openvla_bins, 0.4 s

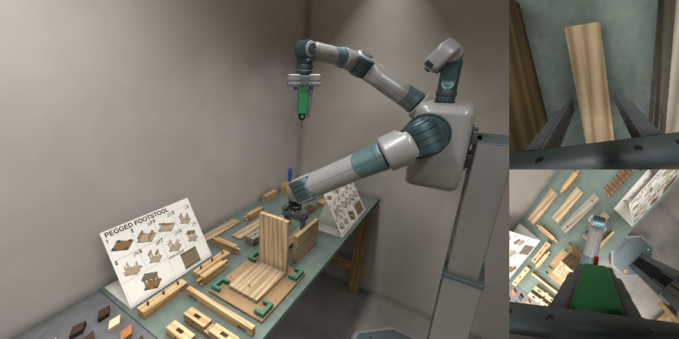R 200 -231 1236, 0 95 31, 100 2 -4, 42. L 206 356 1538, -1 95 31, -81 -19 56, 77. Base. Camera 823, 1 -95 -31

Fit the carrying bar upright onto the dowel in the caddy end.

128 128 128 128 128 128 63 128 129 128 128 128 128 154 128 128 128
